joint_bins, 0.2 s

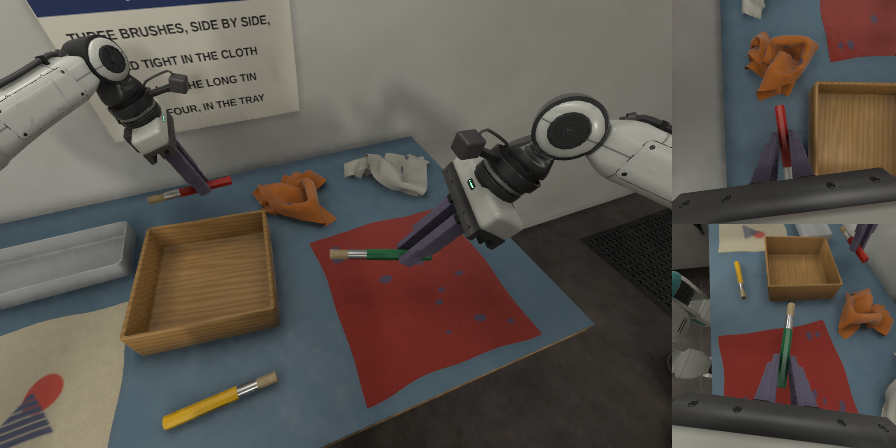R joints 69 51 -68 108 97 -75 -37, 440 -116 131, 1 50 -87, 100 -1 0, 17. L joints 80 34 -71 51 87 -86 -52, 632 282 108, 9 -24 -97, -92 -39 1, 17. Torso joints 374. Base. Head 0 48. Camera 149 0 521, 67 0 -74, 0 -100 0

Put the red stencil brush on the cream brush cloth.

128 128 128 128 128 128 128 28 128 134 129 143 128 125 135 28 128 128 128 128 128 128
